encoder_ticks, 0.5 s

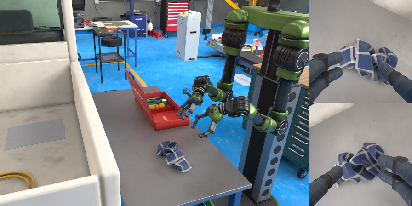R joints -28 -1 127 23 -61 118, 536 31 1028, 69 13 -71, -13 -94 -31, 47, tips 0 -32 145, 12 32 147, -12 32 147. L joints 9 -8 135 50 -80 93, 524 182 1026, 69 -6 -72, 16 -96 23, 47, tips 0 32 145, 12 -32 147, -12 -31 146. Torso joints 625. Base. Camera 1128 1123 1703, -33 -84 -44, -93 36 2
1730,2041,3496,2310,1359,3391,47,0,-32,145,12,32,147,-12,32,147,2147,1961,3588,2613,1134,3110,47,0,32,145,12,-32,147,-12,-31,146,625,0,0,2048

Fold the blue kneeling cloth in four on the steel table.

1797,2232,3256,2357,1193,3476,32,0,-23,145,12,23,146,-12,24,146,2122,2087,3448,2519,1028,3315,32,0,25,145,12,-25,146,-12,-24,146,625,0,0,2048
